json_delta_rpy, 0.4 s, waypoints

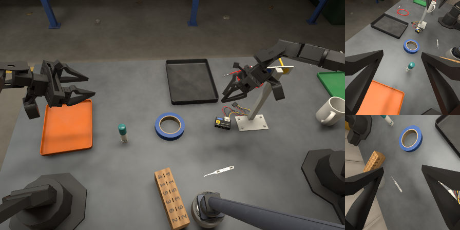R 288 -86 202, -15 61 -78, 80 -40 -46, 66. L 310 327 252, 26 -80 -54, -92 -37 10, 66. Camera -139 172 734, 57 -12 -82, -12 -99 6

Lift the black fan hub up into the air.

{"right": {"position": {"x": -7.3, "y": 4.4, "z": -1.2}, "rotation": {"roll": -0.5, "pitch": -0.3, "yaw": 0.8}}, "left": {"position": {"x": 0.5, "y": -55.3, "z": -26.7}, "rotation": {"roll": 8.8, "pitch": -12.8, "yaw": -17.0}}}
